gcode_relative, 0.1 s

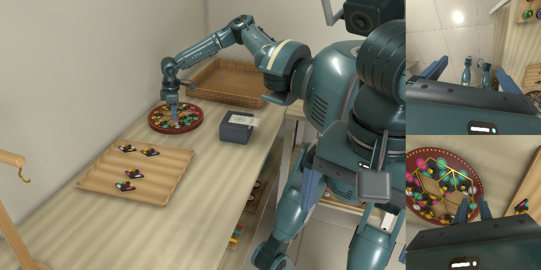R 81 -666 76, 0 0 -100, 69 73 -1, 24. L 516 152 426, 0 0 -100, 0 -100 0, 110. Base. Camera 832 207 749, -60 -57 -56, -67 74 -4

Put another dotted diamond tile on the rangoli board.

T1 G91 G1 X27.9 Y9.8 Z0.1
